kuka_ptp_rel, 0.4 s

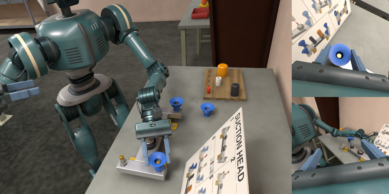R joints 2 50 37 120 -42 91 -52, 302 -274 1187, 11 98 -18, 98 -7 20, 110. L joints 50 2 -49 76 -153 57 13, 621 -87 950, 63 -48 -62, -62 -79 -2, 54. Torso joints 418. Base. Camera 984 -350 1500, -67 48 -57, 64 75 -13

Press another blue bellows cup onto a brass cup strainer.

R: PTP_REL {A1 0.14, A2 0.11, A3 -0.28, A4 -0.26, A5 -0.03, A6 -0.02, A7 -0.12}
L: PTP_REL {A1 -0.56, A2 -0.12, A3 -0.34, A4 -1.35, A5 -0.14, A6 -1.60, A7 -0.36}
L: GRIP(45.8)
